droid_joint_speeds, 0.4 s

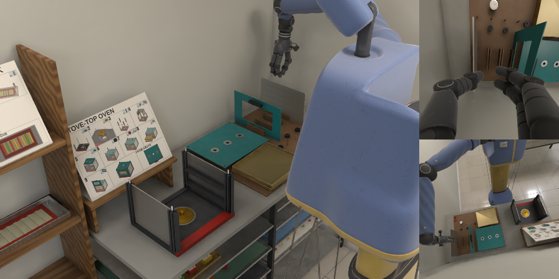R joints 102 51 -131 53 -69 30 4, 853 -738 290, -1 11 -99, 0 99 11, 22, tips 0 -23 177, 15 21 178, -15 21 178. Torso joints 907. Base. Camera -581 1253 1440, 59 -60 -54, -72 -69 -2

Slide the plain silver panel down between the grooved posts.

[-0.31, -0.16, -0.01, -0.49, 0.10, 0.20, -0.20, 0.86, 0.000, 0.000, 0.000, 0.000, 0.000, 0.000, 0.000, 0.000, 0.000, 0.003, 0.000, 0.000, 0.000]
